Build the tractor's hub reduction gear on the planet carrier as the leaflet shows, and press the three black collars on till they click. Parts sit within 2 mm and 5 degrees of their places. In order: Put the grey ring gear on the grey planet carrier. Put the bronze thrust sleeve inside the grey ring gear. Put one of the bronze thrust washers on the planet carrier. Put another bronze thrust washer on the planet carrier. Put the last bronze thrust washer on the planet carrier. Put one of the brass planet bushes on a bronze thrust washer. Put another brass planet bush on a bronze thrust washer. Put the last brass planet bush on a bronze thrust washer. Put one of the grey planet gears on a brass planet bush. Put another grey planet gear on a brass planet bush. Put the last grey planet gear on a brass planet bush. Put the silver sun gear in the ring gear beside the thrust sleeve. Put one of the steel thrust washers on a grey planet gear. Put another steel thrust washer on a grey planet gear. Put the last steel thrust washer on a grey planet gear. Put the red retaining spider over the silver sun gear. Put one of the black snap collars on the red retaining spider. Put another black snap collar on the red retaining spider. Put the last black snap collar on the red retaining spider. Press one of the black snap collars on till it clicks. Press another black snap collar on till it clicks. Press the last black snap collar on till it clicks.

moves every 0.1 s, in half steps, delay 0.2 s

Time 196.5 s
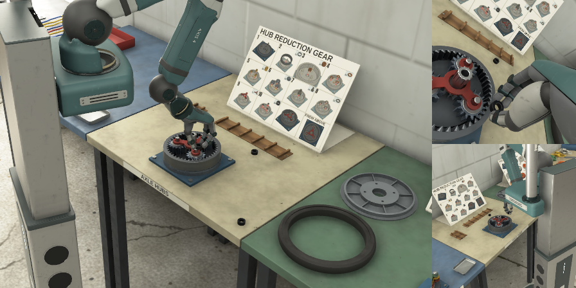C532 R498735640500600499587500549014t515531624i524561626m506560625e506601637

R437496572502466500500
R445514563502470500500
R461536545500478500500
R479540523
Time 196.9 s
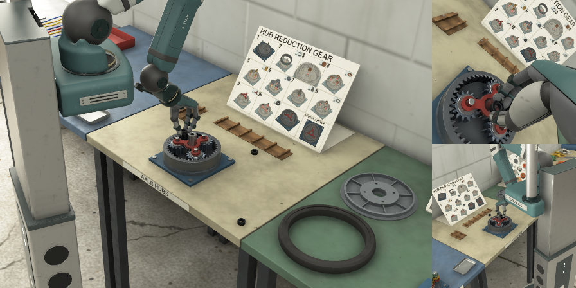C532 R486733655500600500572500569014t515531624i524560626m506560624e493598653

R491524509500496502500
hold
hold
hold
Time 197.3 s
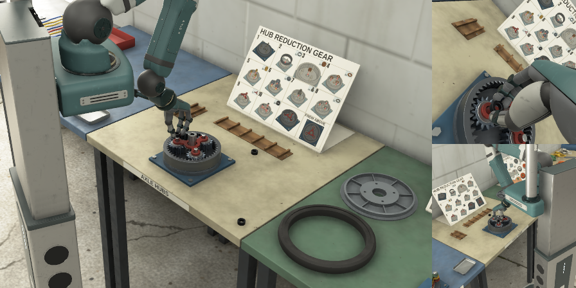C532 R483739659500600499567500574014t515531624i524560626m506560624e489604661

R502502500504506503500
R502506500505510505500
R502510500
R502510500
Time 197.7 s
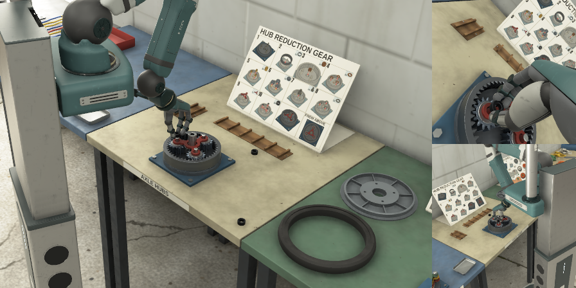C532 R483739659499600501569500572014t515531624i524560626m506560624e489605661

R500514500
R500514500
R500510500
hold
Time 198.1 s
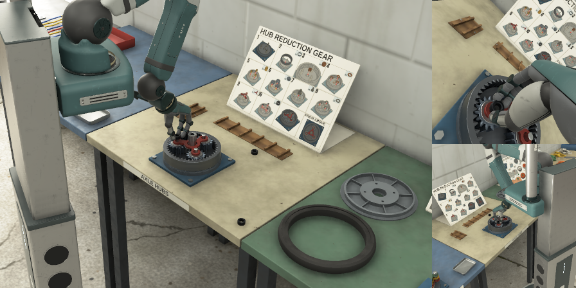C532 R483742659498600502570500571014t515531624i524560626m506561624e490607661

hold
hold
Rt501505499i499497499m500498500
Rt501500500i500499500m500499500
Rt500498500i500502500m500502500
